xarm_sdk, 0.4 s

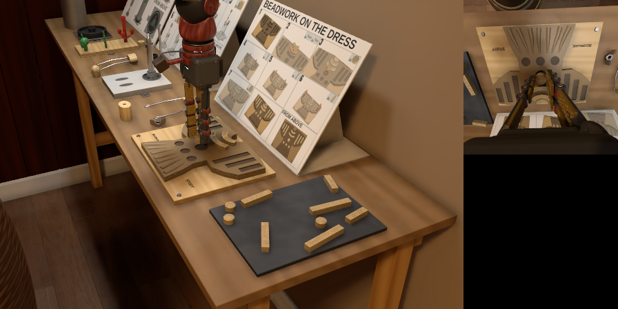R 635 -9 65, 0 0 -100, 36 93 0, 26. Camera -22 -696 579, 63 58 -52, 67 -74 0
arm.set_servo_cartesian([634.5, -8.6, 64.9, 179.9, -0.2, 158.9])
arm.set_gripper_position(167)

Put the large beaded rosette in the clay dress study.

arm.set_servo_cartesian([634.5, -9.8, 52.3, 179.9, -0.2, 158.9])
arm.set_gripper_position(2)
